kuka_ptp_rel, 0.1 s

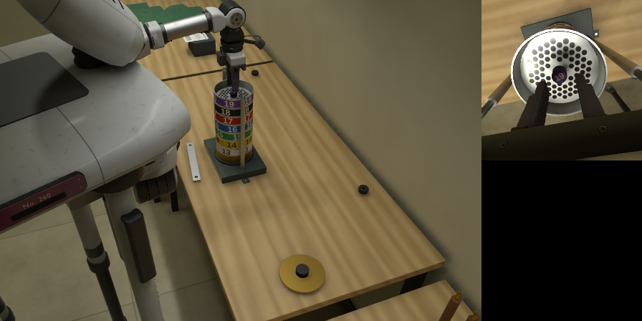R joints -80 109 83 94 70 95 4, 688 255 309, 0 0 -100, -36 -93 0, 36. Torso joints 665. Base. Camera -82 -696 1034, 49 58 -65, 76 -64 0

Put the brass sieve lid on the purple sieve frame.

PTP_REL {A1 -1.58, A2 0.81, A3 -1.62, A4 3.01, A5 -1.37, A6 0.20, A7 -1.91}
